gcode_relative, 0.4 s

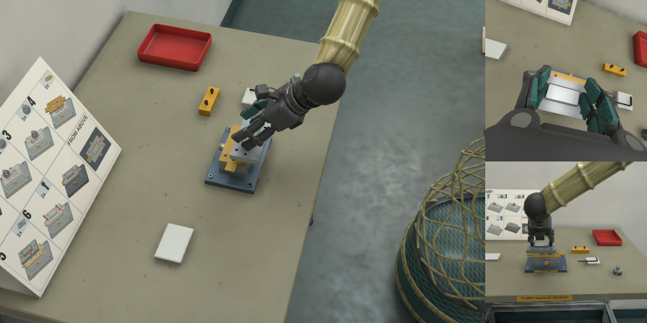R 838 101 140, 62 -22 -75, -34 -94 0, 62. Camera 931 1039 1132, -6 -65 -76, -100 8 0

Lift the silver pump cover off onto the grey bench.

G91 G1 X-29.3 Y90.3 Z10.6 A0.0 B0.0 C0.0 S51.7
